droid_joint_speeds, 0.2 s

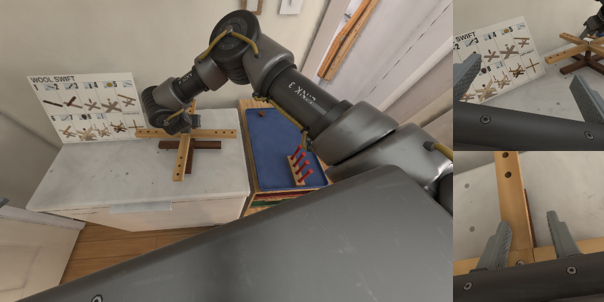R joints 99 -11 -123 84 -75 -27 28, 620 -28 984, 65 -22 -73, -32 -95 0, 45. L joints -25 48 56 116 -58 29 -144, 409 482 1144, 77 -63 -8, -61 -69 -41, 110. Torso joints 802. Base. Head -19 57. Camera 115 -19 1485, 52 -18 -84, -32 -95 0

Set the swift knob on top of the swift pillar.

[0.06, 0.66, 0.06, 0.36, 0.30, 0.13, -0.47, 0.59, -0.02, 0.00, 0.02, -0.04, -0.01, 0.04, -0.03, 0.00, 0.000, 0.000, 0.000, 0.00, 0.00, 0.00]
